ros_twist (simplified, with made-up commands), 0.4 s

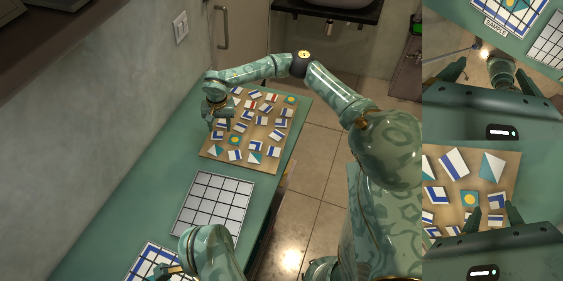R 577 -362 912, -1 -1 -100, 99 11 -1, 52. L 477 250 1087, 1 0 -100, 1 -100 0, 110. Base. Camera 391 454 1801, 17 -64 -75, -98 -18 -8

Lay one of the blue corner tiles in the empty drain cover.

right_twist: {linear: {x: 0.014, y: -0.011, z: -0.023}, angular: {x: 0.00, y: 0.01, z: -0.06}}
right_gripper: {position: 0.052}
left_twist: {linear: {x: 0.000, y: 0.000, z: 0.000}, angular: {x: 0.00, y: 0.00, z: 0.00}}
left_gripper: {position: 0.110}
cmd_vel: {linear: {x: 0.000, y: 0.000}, angular: {z: 0.000}}
